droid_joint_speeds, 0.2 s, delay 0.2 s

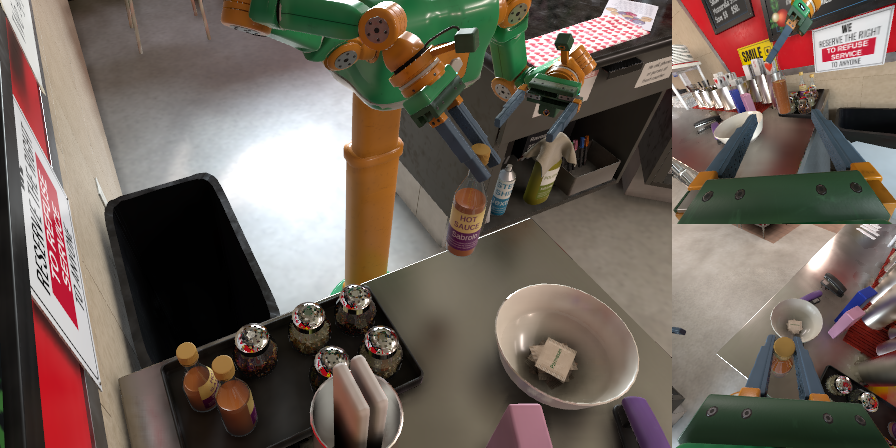R joints -21 127 42 113 -66 43 18, 443 -135 291, 64 39 -66, 51 -86 -1, 25. L joints -8 21 19 142 -86 70 -45, 322 56 213, 46 -89 -7, -89 -45 -12, 80. Torso joints 884. Camera 851 -549 760, -62 29 -73, 43 90 -1

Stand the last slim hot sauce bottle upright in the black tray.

[0.19, -0.23, -0.36, -0.35, -0.27, 0.18, 0.05, 1.00, 0.00, 0.00, 0.00, 0.00, 0.00, 0.00, 0.00, 0.00, 0.000]
